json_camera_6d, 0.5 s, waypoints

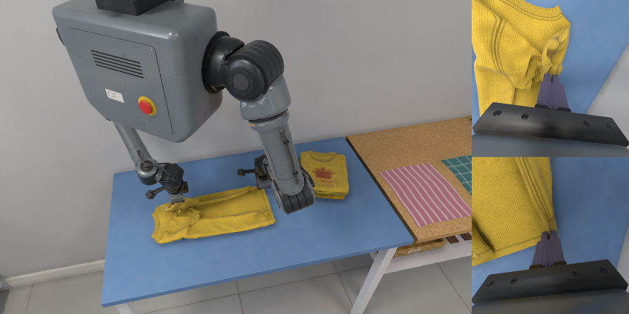R 102 120 1404, -3 46 89, -20 -87 45, 3. L -223 162 1296, -5 46 88, -24 -87 44, 2. Base. Camera 1895, -4 -73 -68
{"right": {"position": [0.102, 0.120, 1.404], "rotation": [-0.979, 0.162, -0.121, -0.199, -0.872, 0.448], "gripper": 0.003}, "left": {"position": [-0.223, 0.162, 1.296], "rotation": [-0.970, 0.191, -0.150, -0.239, -0.865, 0.441], "gripper": 0.002}, "base": [0.000, 0.000, 0.000]}

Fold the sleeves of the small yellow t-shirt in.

{"right": {"position": [0.104, 0.138, 1.406], "rotation": [-0.980, 0.162, -0.115, -0.190, -0.931, 0.311], "gripper": 0.002}, "left": {"position": [-0.216, 0.216, 1.304], "rotation": [-0.961, 0.215, -0.176, -0.261, -0.916, 0.304], "gripper": 0.002}, "base": [0.000, 0.000, 0.000]}
